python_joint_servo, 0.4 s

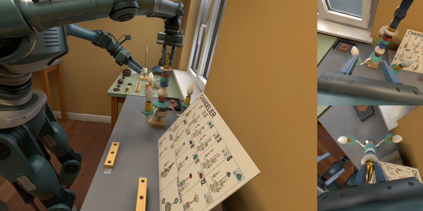R joints 108 -7 -108 39 -63 92 166, 569 23 338, -1 0 -100, 85 -53 0, 23. L joints 69 48 -80 137 22 -80 -105, 458 108 276, 81 -20 -56, -24 -97 -1, 69. Torso joints 468. Base. Camera 307 -727 483, 29 86 -42, 96 -26 12
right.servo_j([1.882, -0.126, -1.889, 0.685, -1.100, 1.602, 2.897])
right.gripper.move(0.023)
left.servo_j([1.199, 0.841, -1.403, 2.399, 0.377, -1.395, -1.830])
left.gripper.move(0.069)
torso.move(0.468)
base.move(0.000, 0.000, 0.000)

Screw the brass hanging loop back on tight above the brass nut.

right.servo_j([1.880, -0.128, -1.890, 0.683, -1.100, 1.600, 2.897])
right.gripper.move(0.046)
